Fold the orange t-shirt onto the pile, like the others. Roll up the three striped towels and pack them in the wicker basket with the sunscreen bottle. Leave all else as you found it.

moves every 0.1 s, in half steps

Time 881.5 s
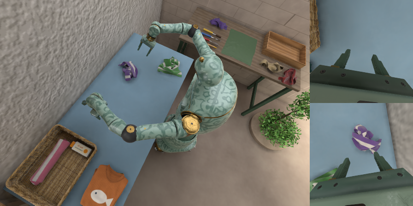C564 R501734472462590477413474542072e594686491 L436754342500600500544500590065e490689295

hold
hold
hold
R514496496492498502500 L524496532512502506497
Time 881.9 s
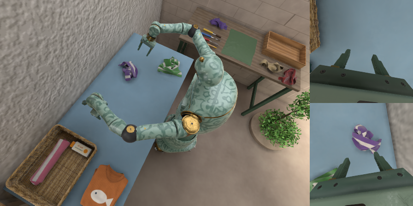C564 R501733472462590477413474542072e594686491 L436754342500600500544500590065e490689295

R528494492484496504497 L546494564524506510495
R534490492480496504500 L556492576530508512500
R534492492480496504500 L556494576532508512500
R530492492480496504500 L554494576530506512500
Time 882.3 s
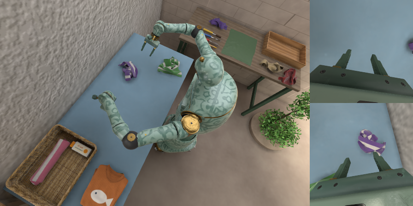C564 R508732470460584462412478543069e602689493 L448753359491597523549485586060e491692287

R530492490480496502500 L554492576530506512495
R532492490480496502500 L556490578532508512500
R532492492480496504500 L554490576532508510497
R532492492480496504497 L556492576530508510500
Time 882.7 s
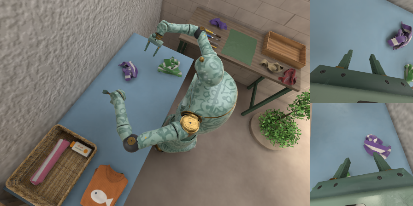C564 R515730468460576449412482543069e609692494 L460751376484588544555471578052e492697284

R532490492480496504500 L556492576530506512500
R532490492480498504500 L556490574532506512500
R532490492480498504500 L554492574532508512496
R532492490478496504500 L544506570530508512500e500536520
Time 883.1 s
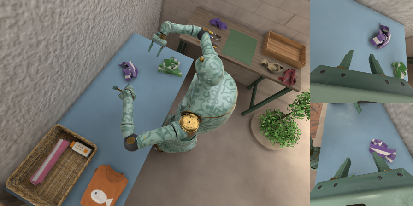C564 R522728467459566437411486544066e616694495 L471749393479574564563460567048e492703286

R530492488474496504497 L534518568530508512497
R528490486474498504500 L530524566530506512500
R530490486474498504500 L530524566530506512500
R530490486474498504500 L532524566530506512500
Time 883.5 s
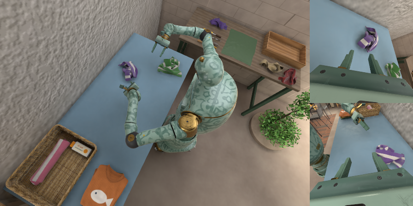C564 R528727464458551425411492544063e623697495 L478755408477556579570453554045e493715292

R530490488474498504500 L532526566530506512496
R530490488476498504500 L530524566530506512500
R530490488476498504497 L530524566530508514500e560614538
R530490488474498504500 L530524562530506514500e582628542
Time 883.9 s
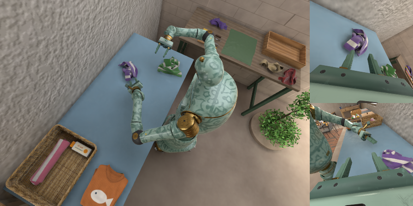C564 R535724461458534416410497544060e629698494 L485760423478536591577449539041e501736300

R528490488476498504500 L526526556528504512500e580604544
R518494494486498502500 L516516534518502508500e552558530
L506506510506500502497e522520510
Le506506502
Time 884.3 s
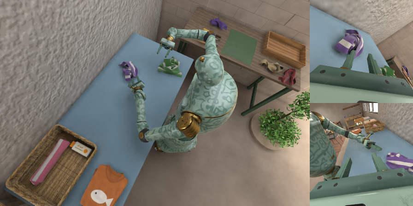C564 R538723460458526413410500543060e632699494 L488763429478525594580449532038e512749306

hold
hold
hold
hold
L500516518500500502497
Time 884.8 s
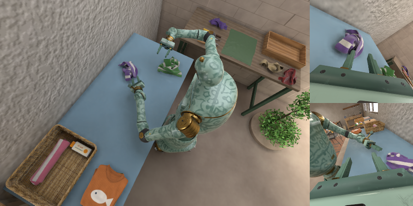C564 R538724460458526413410500543060e632699494 L488763429478525594580449532038e512750306

L500532536e524522542
L500536544500498500497e534526550
L500534542e530520550
R502498498 L498522534e518510540
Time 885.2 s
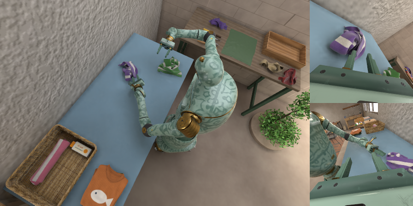C564 R538724460458526413410500543060e632699494 L487771439478525594580449532032e518754316

L498516526e510502532
L496508524e506498528
L496506524e506496528
L496508526e504496530
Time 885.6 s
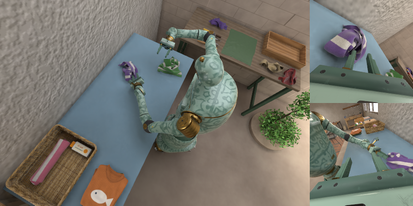C564 R538723460458526413410500543060e632699494 L486773445477525594580449532032e519753323

L494508524e504496528
hold
L500498502
hold
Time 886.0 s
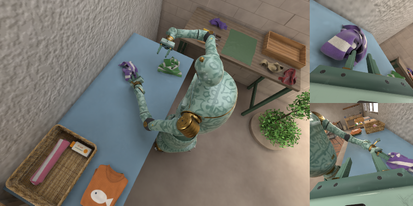C564 R538723460458526413410500543060e632699494 L486774447477525594580449533032e520753327

hold
L500500500
hold
L502498494
L504496484
L504494478500500500503
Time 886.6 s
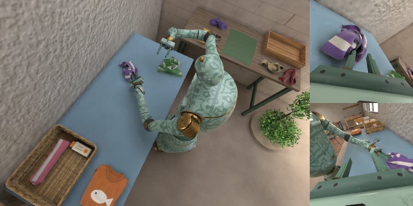C564 R538724460458526413410500543060e632699494 L486774446477525594580449533032e520754325

L504494476
L504494476500500500503
L506494478
L504494482
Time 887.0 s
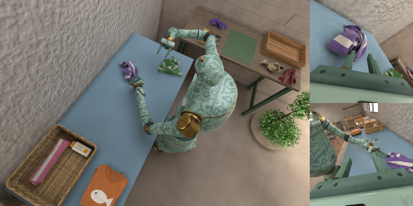C564 R538724460458526413410500543060e632699494 L487772441477525594580449533037e521755320

hold
hold
hold
hold
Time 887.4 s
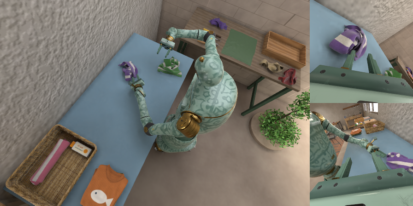C564 R538724460458526413410500543060e632699494 L487772440477525594580449533037e521756319

L496508504
L490514508
L492510510
L496504512
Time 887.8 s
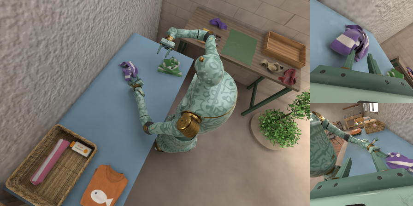C564 R538724460458526413410500543060e632699494 L486774441477525594580449533037e520755321

L500504514
L498504512
L498502512
L502500512
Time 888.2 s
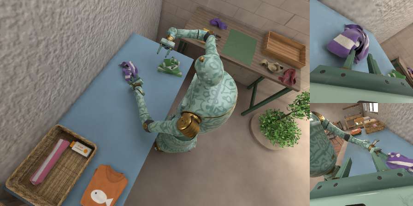C564 R538724460458526413410500543060e632699494 L485775444477525594580449533037e519754324

L504498512
L502500510
L502500510
L502500510
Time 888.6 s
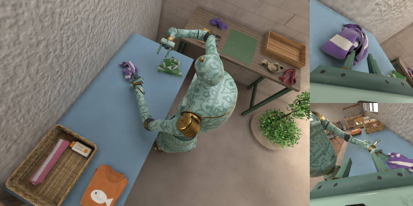C564 R538724460458526413410500543060e632699494 L486775447477525594580449533037e520753327

hold
hold
hold
L502500500500500500488
L502502502500500500476
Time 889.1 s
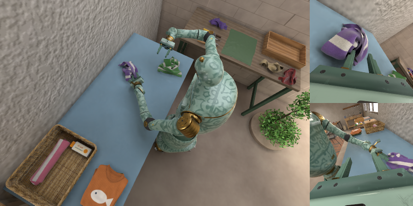C564 R538724460458526413410500543060e632699494 L486776448477525594580449533028e520753328

hold
L500500502
L500500502500500500494
L502500500500500500494
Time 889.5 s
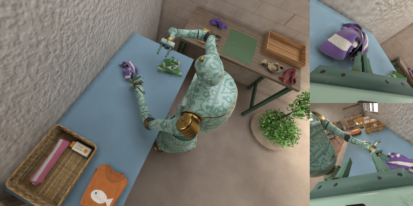C564 R538724460458526413410500543060e632699494 L486776448477525594580449533004e520753328

L502500500
hold
hold
L500498500
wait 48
L498476492
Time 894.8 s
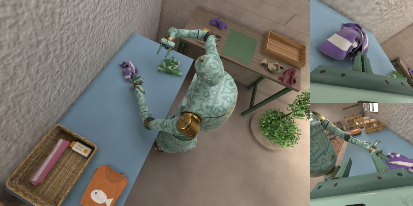C564 R538724460458526413410500543060e632699494 L486776448477525594580449533004e520753328

L496454486
L494448484
L494448486
L494448486e480488482
